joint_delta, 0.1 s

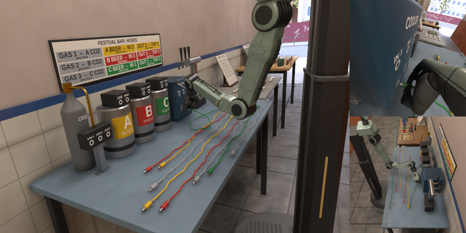R joints 31 13 101 -24 -85 76, 554 -356 862, 39 0 -92, -21 -97 -9, 2, tips 23 42 128, 24 71 130, 8 55 75, -13 52 66. Torso joints 641. Base. Camera 130 1064 1309, 32 -90 -31, -95 -31 -9

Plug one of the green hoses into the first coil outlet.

R482522480469460524498t501509495i501492496m500500500r500500500 B500500500
